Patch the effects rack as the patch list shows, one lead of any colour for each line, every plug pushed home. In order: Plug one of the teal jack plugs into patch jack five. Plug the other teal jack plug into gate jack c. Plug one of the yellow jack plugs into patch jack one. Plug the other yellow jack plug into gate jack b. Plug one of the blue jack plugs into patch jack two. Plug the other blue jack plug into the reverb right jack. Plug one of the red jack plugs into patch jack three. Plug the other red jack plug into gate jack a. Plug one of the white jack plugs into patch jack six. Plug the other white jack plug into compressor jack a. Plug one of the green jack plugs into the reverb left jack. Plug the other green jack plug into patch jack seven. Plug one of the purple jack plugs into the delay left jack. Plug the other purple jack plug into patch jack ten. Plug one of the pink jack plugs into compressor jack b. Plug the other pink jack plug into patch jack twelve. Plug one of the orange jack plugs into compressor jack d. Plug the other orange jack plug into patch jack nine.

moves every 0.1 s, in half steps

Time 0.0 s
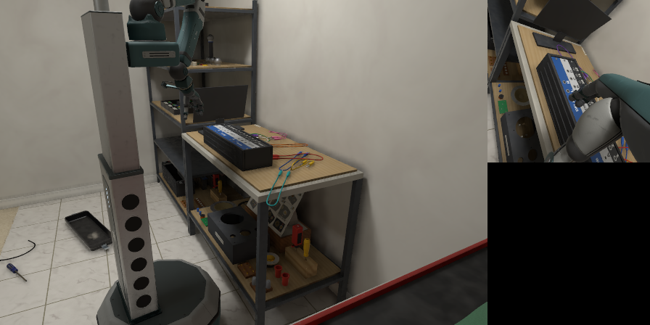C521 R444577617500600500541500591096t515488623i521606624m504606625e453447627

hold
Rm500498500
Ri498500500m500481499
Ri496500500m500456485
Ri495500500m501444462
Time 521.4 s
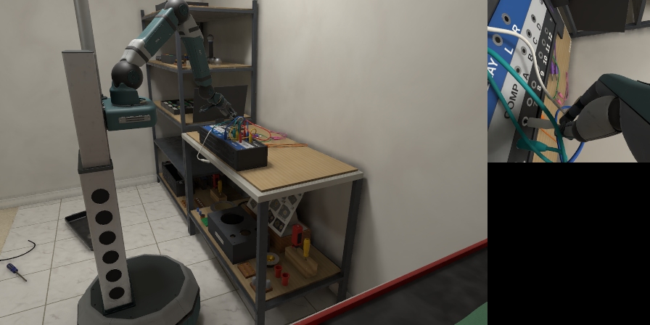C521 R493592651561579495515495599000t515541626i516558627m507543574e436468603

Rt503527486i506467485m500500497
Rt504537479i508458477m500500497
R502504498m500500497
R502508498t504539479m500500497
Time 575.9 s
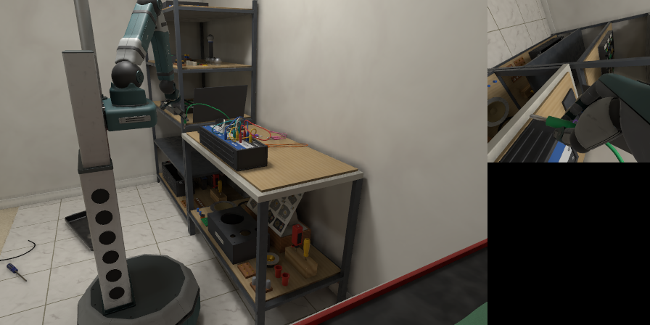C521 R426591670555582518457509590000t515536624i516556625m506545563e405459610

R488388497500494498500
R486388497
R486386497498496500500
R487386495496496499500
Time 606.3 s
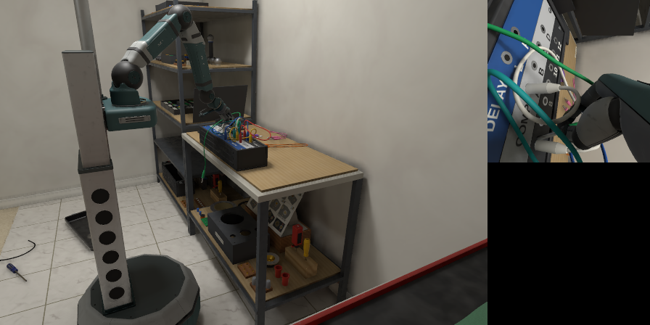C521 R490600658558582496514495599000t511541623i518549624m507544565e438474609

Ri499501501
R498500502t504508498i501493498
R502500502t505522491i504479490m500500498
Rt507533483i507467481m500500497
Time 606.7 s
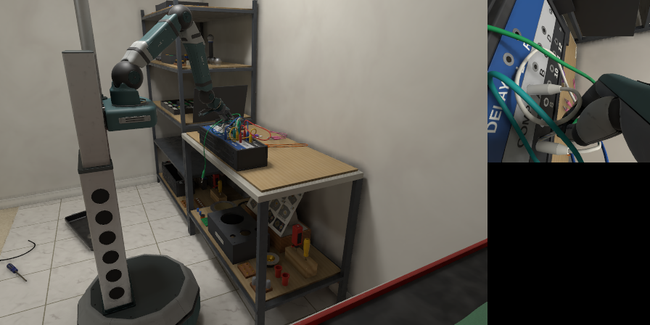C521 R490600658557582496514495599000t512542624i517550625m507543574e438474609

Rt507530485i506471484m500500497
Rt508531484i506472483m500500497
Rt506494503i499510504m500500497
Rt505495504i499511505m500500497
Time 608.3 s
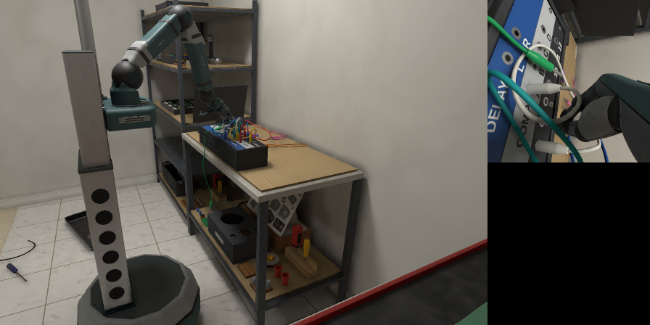C521 R490600658557582496514495599000t509548623i521545623m506544568e438474609

hold
hold
hold
hold
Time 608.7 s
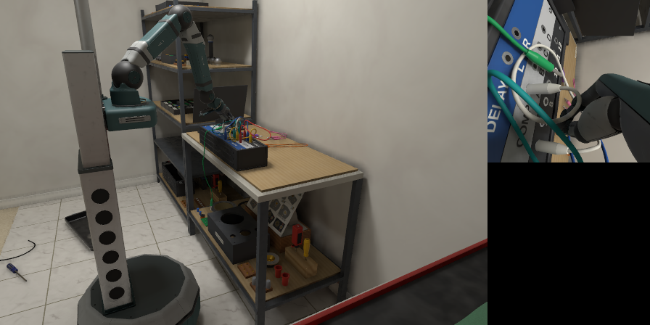C521 R490600658557582496514495599000t509548622i521546623m506544568e438474609

hold
hold
hold
hold
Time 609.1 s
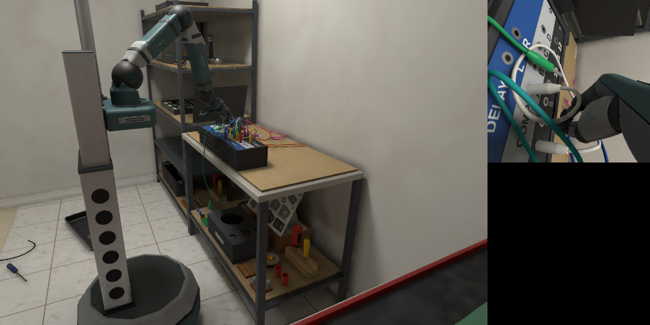C521 R490600658557582496514495599000t509548622i521546623m506544568e438474609

hold
hold
hold
hold
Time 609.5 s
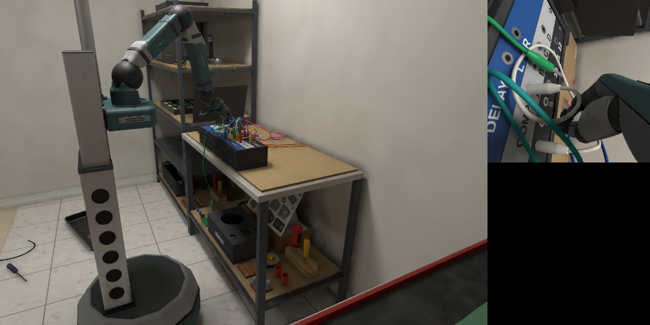C521 R490600658557582496514495599000t509548622i521546623m506544568e438474609

hold
hold
hold
hold
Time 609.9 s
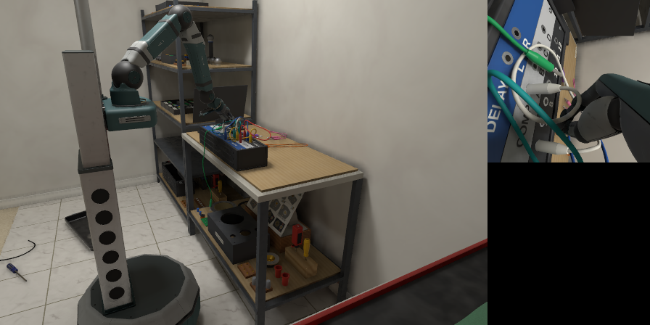C521 R490600658557582496514495599000t509548622i521546623m506544568e438474609

hold
hold
hold
hold
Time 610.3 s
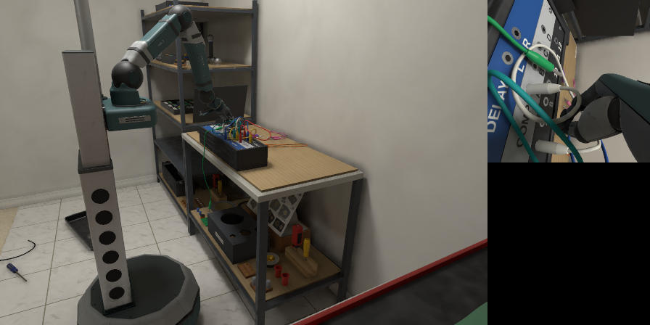C521 R490600658557582496514495599000t509548622i521546623m506544568e438474609

hold
hold
hold
hold
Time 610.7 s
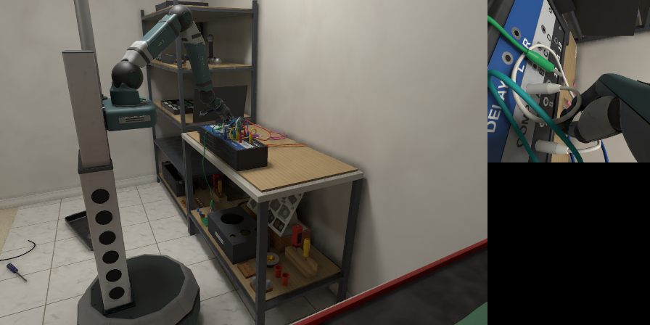C521 R490600658557582496514495599000t509548622i521546623m506544568e438474609

hold
hold
hold
hold
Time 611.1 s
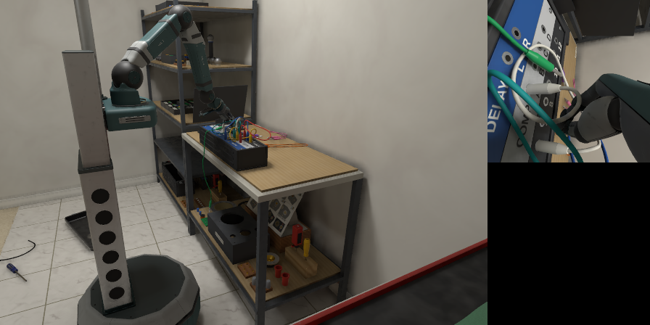C521 R490600658557582496514495599000t509548622i521546623m506544568e438474609

hold
hold
hold
hold
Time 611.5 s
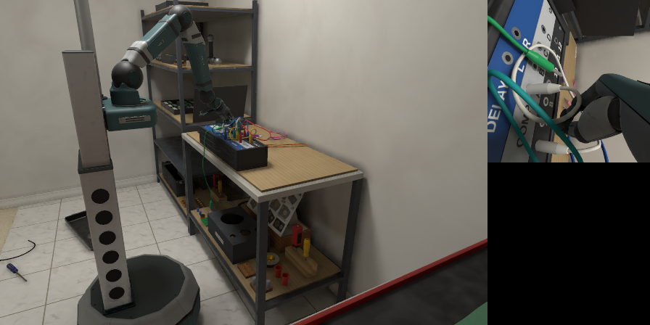C521 R490600658557582496514495599000t509548622i521546623m506544568e438474609

hold
hold
hold
Ri501503501
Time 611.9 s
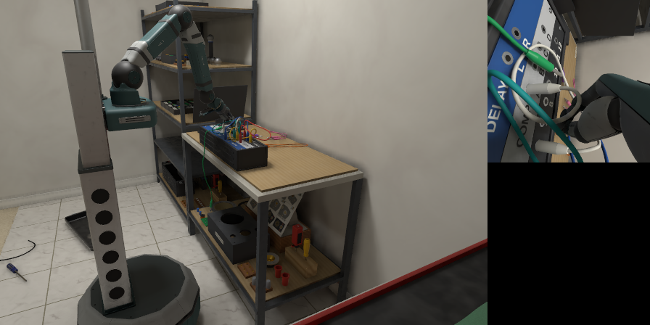C521 R490600658557582496514495599000t509548622i521546623m506544568e438474609

hold
hold
hold
hold
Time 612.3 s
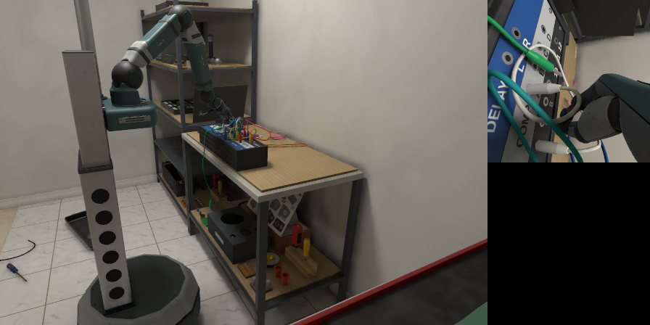C521 R490600658557582496514495599000t510548622i522547624m506544568e438474609

Ri500501501
hold
hold
Ri500501500
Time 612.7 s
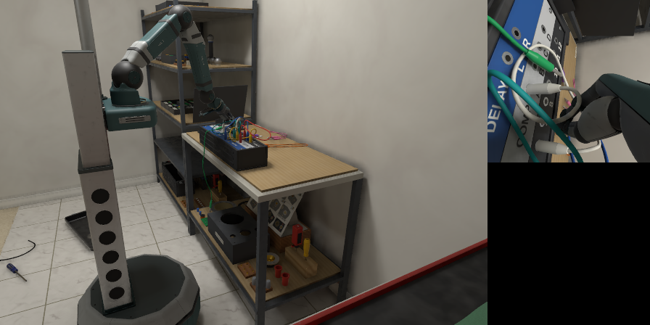C521 R490600658557582496514495599000t510547622i522547624m506544568e438474609

hold
hold
hold
hold
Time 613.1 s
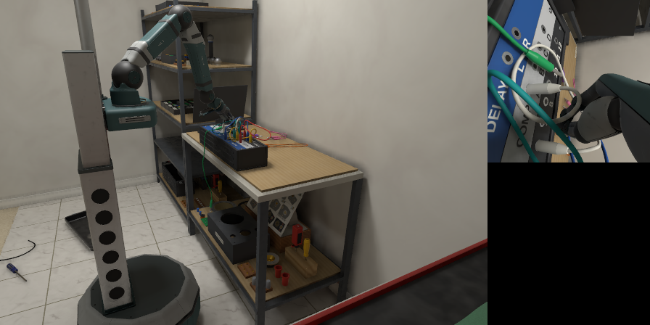C521 R490600658557582496514495599000t510547623i522547624m506544568e438474609

hold
hold
hold
hold
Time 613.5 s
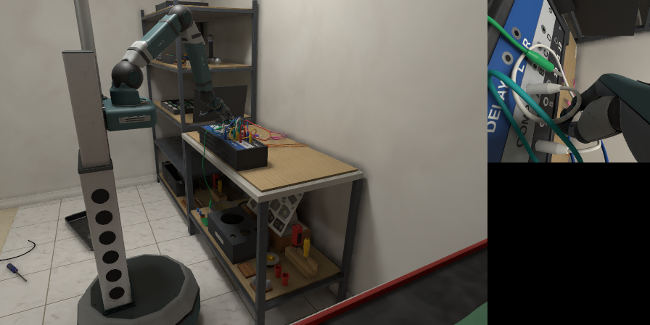C521 R490600658557582496514495599000t510547623i522547624m506544568e438474609

hold
hold
hold
hold
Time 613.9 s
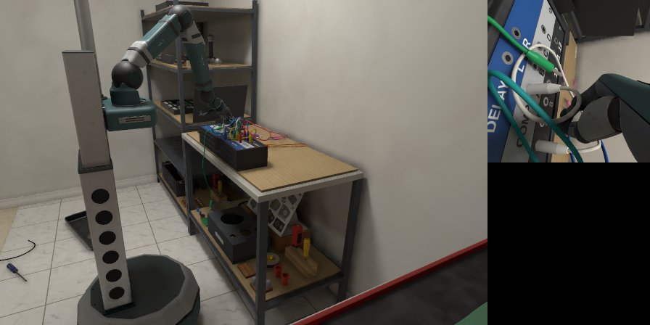C521 R490600658557582496514495599000t510547623i522547624m506544568e438474609

hold
hold
hold
hold
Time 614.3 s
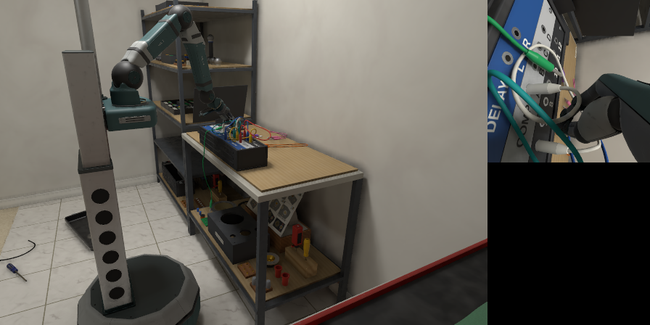C521 R490600658557582496514495599000t510547623i522547624m506544568e438474609

hold
hold
hold
R500474500
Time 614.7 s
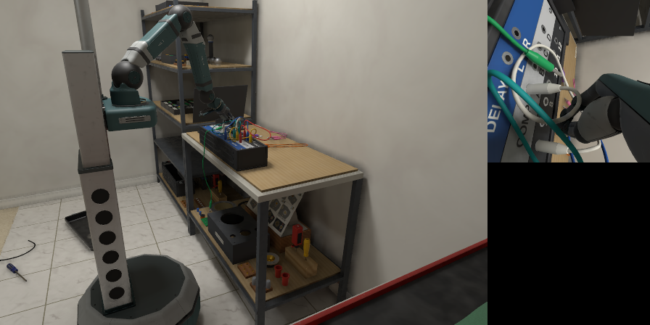C521 R490600658557582496514495599000t510547623i522547624m506544568e438474609

R498446500
R494424499
R489418496
R475416491500498500500t502494501i500505501m500500502
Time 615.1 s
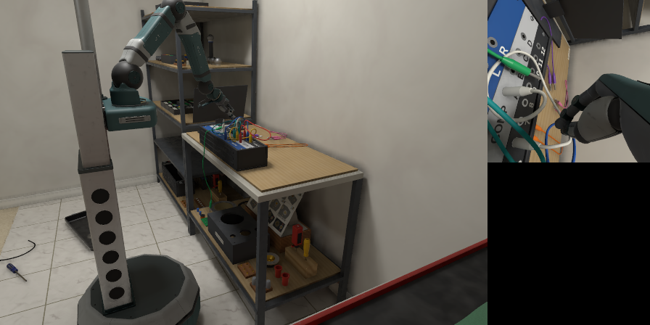C521 R489587658557582496514495599000t510547623i522547624m506544568e431464602

R457418483500496500500t502485502i499513502
R433432471500492500500t501480502i498519502m500500506
R414452463498490500500t501483501i498516501
R409494466498490502500t501491500i498509500
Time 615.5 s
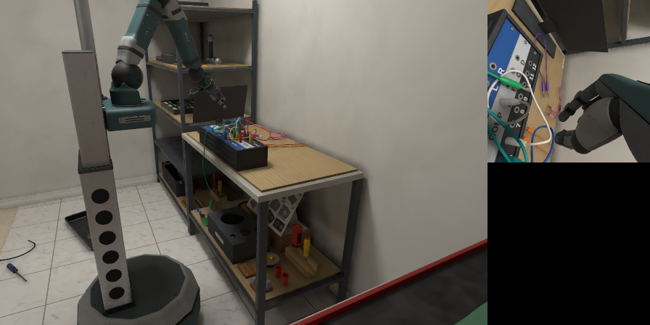C521 R477573652558582499509495599008t511530624i520563626m506544573e418453591

R411534477497488503500t502497500i498503500
R421574489497488505500i498501500
R433596498497488505500t502500500i498500500
R438608501497490505500i498500500
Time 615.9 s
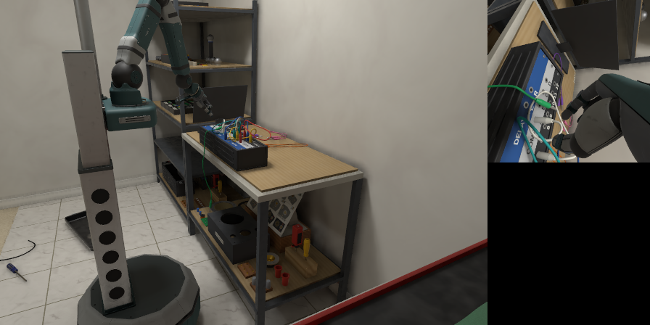C521 R462582649556583502502496600013t513527624i518567625m506544574e419456598

R443610500494490507500
R447612497492490507500t501500500
R452614496493490505500
R454618494491490504500i499499500
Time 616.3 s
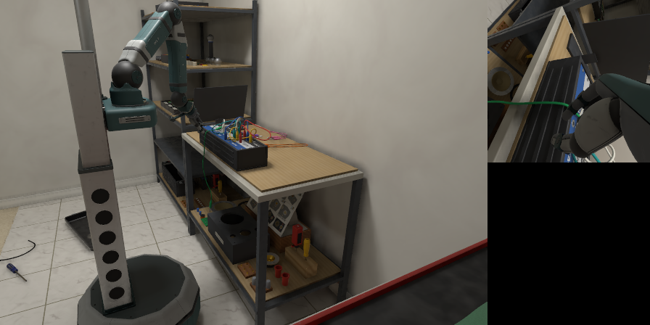C521 R450608648552585502494501600013t514527624i516567626m506544574e426473617

R458618495491490506500t501500500
R462618498491490506500
R465618503493492505500
R467616509495492505500
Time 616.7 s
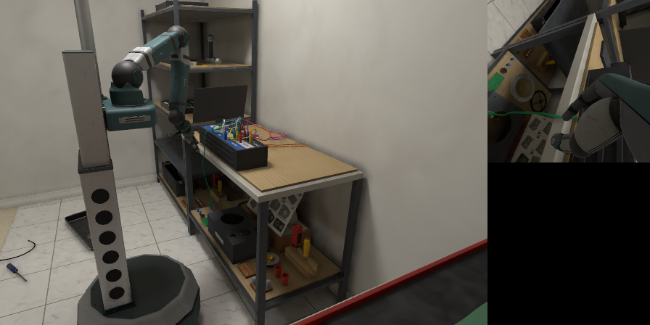C521 R443630648550587500488507599013t515527624i516566626m506544574e429496631

R468616516497492503500
R471612520499494504500
R475608523499494504500
R477604524
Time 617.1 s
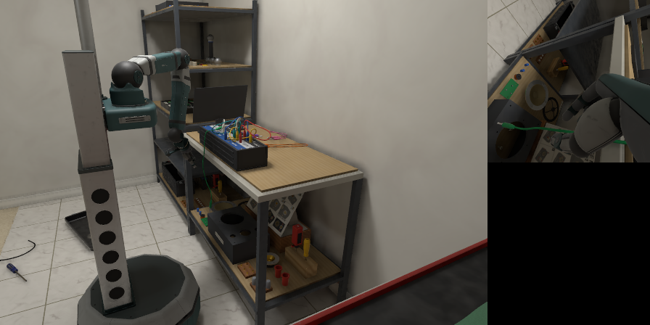C521 R437656651547588501482509598013t515527624i516566626m506544574e428519639

R481602522502496502500
R492596519504498501500
R504592517506502499500
R515584516509504498500
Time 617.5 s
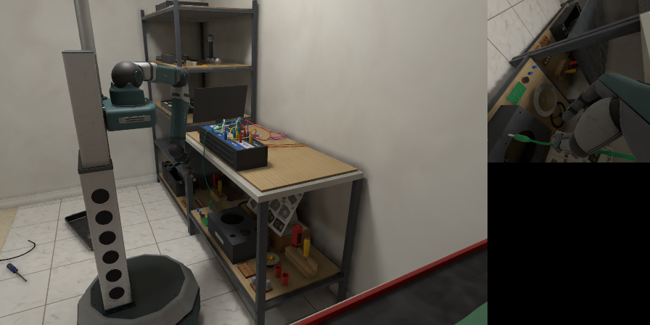C521 R435677656547588503481507598013t515527624i516566626m507544574e425539640

R518572512507504497500
R511544506504502499500
R503516503
hold
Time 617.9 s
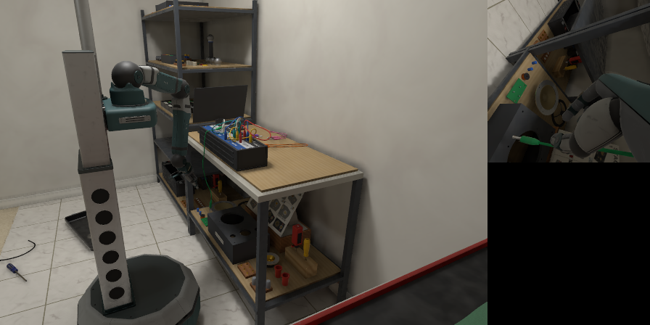C521 R438687657548588505483504599013t515527624i516566626m507544574e426550637

hold
hold
R500500500
R500508500e500510500
R500526500e500526500
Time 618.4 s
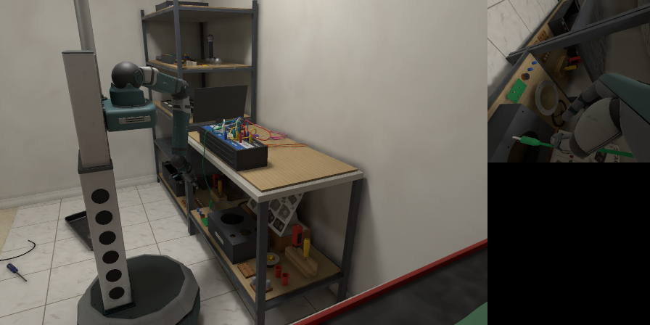C521 R438688657548588505483503599013t515527624i516566626m507544574e426550637

R500542498e500544500
R500552500e500554498
R500554500e498554498
R500548500e498550498
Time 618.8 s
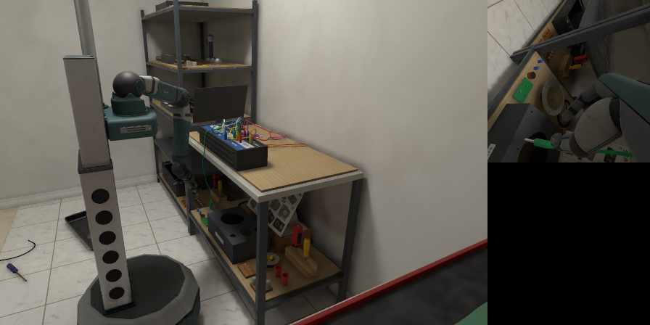C521 R438699657548588505483503599013t515527624i516566626m507544574e426561637

R500540500e500540500
R500532500e502532502
R500518500e501520504
hold
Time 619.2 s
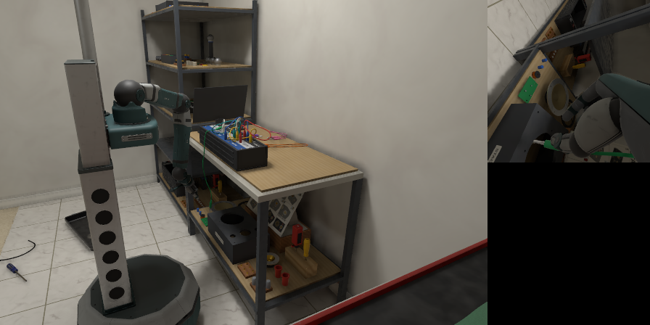C521 R438704657548588505483503599013t515527624i516566626m507544574e426567637

hold
hold
hold
R521514507500504500500
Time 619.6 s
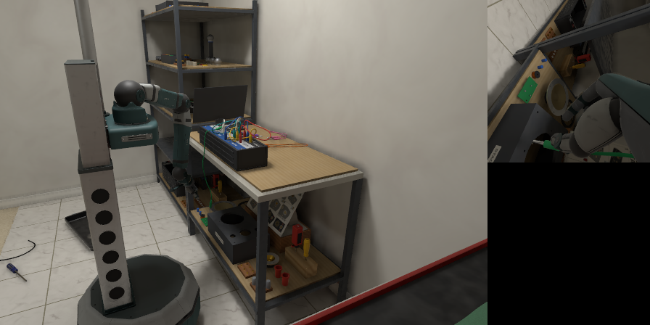C521 R438704657548588505483503599013t515527624i516566626m506544574e426567638

R540526513500508500500
R550532517500508500500
R548530516500508498500
R544530514500508498500
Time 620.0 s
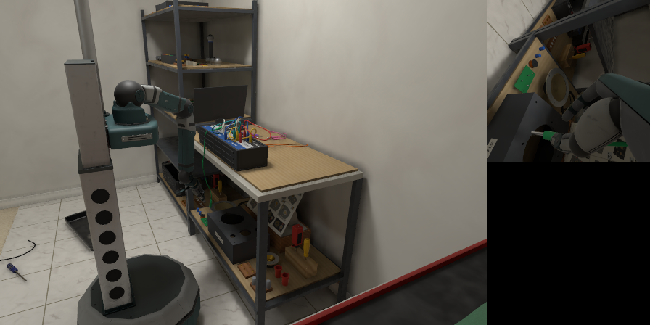C521 R448710661548588502489504599013t515527624i516566626m506544574e430572634

R539528508500508500500
R534528505500506500500
R528526502500506500500
R518516502
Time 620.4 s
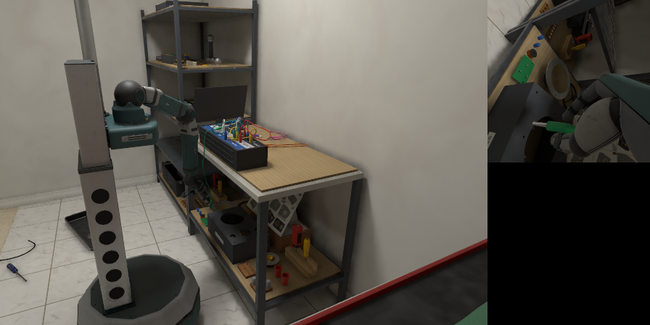C521 R454716662548588500494504600013t515527624i516566626m506544574e432578630

hold
hold
hold
R502500500
R505500503
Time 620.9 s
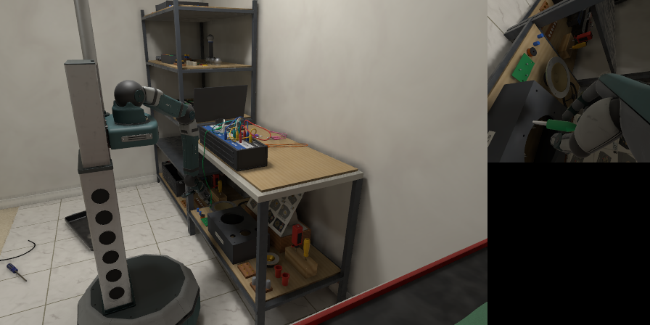C521 R455716662548588500494504600013t515527624i516566626m507544574e432579630

hold
hold
hold
Rt500505500i500495500
hold
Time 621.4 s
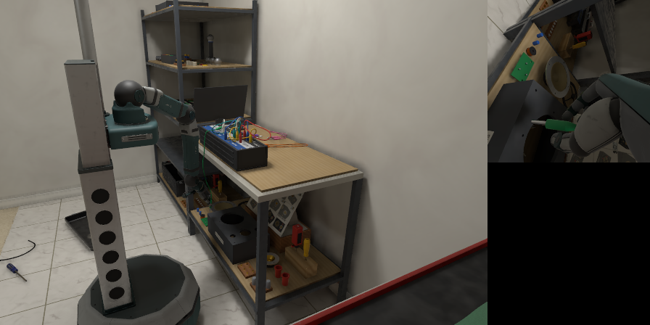C521 R455716662548587500494504600010t515529624i515564626m507544574e433579630

Ri500494500
Rt500504500i500494500
Rt500504500i500494500
Rt501500500i500497500
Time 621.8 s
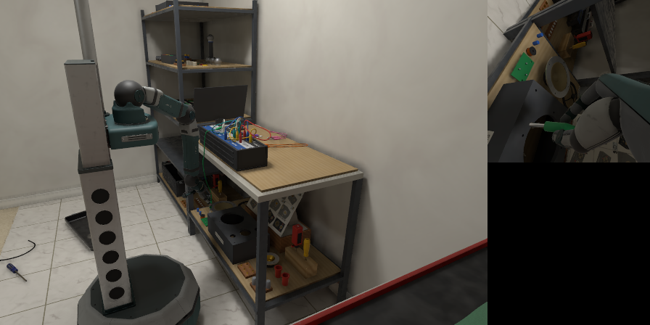C521 R455716662548587500494504600004t515532625i516559626m506544574e433579630

Rt501508497i502491496m500500499
Rt502517494i503483493m500500497
Rt502524491i504478490
Rt503523491i504480491m500500497
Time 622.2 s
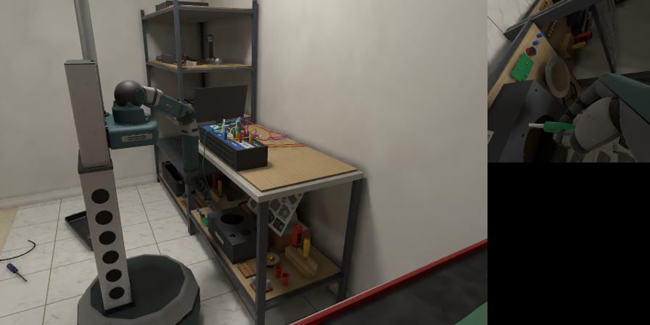C521 R455716662548587500494504600002t514533624i517556625m507544572e433579630

Rt503523491m500500497
Rt505523491m500500497
Ri504480491m500500497
hold
Rm500500497
